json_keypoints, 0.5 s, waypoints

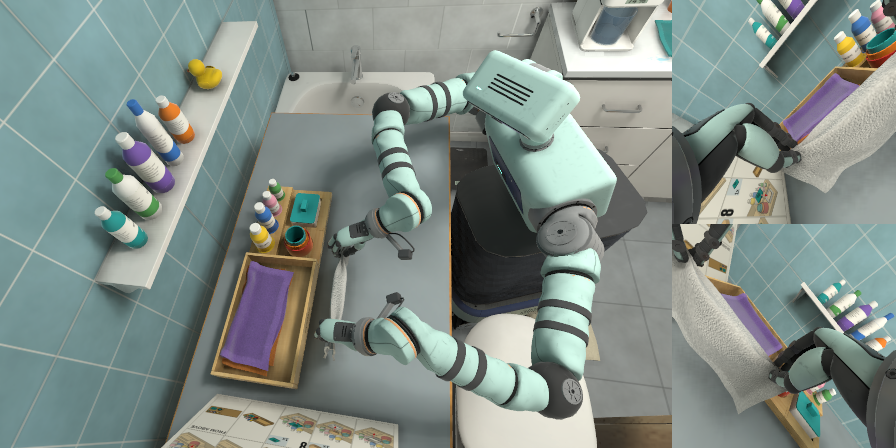R 623 133 939, 31 -4 -95, 95 -9 31, 4, tips 15 31 103, 18 48 105, 4 48 105. L 688 312 944, 29 -10 -95, -90 30 -31, 3, tips 13 -24 104, 18 -40 105, 5 -40 106. Base. Camera 619 490 1693, 1 -50 -86, -98 18 -11
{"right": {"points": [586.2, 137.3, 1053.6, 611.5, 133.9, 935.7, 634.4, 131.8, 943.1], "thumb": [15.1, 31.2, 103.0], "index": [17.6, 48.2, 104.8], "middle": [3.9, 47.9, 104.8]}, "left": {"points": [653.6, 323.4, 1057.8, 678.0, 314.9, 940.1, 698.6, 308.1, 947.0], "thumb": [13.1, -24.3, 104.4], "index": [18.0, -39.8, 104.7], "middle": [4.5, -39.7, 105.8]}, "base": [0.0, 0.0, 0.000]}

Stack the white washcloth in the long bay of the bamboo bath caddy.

{"right": {"points": [582.8, 136.1, 1055.9, 610.3, 132.7, 938.7, 629.2, 131.0, 944.9], "thumb": [13.9, 40.8, 100.0], "index": [17.2, 40.2, 101.5], "middle": [4.1, 44.2, 103.1]}, "left": {"points": [650.2, 322.4, 1060.6, 676.1, 313.5, 943.4, 694.2, 307.5, 949.5], "thumb": [14.3, -40.8, 99.4], "index": [16.1, -29.6, 100.1], "middle": [4.0, -33.8, 102.0]}, "base": [30.6, 15.8, 0.023]}
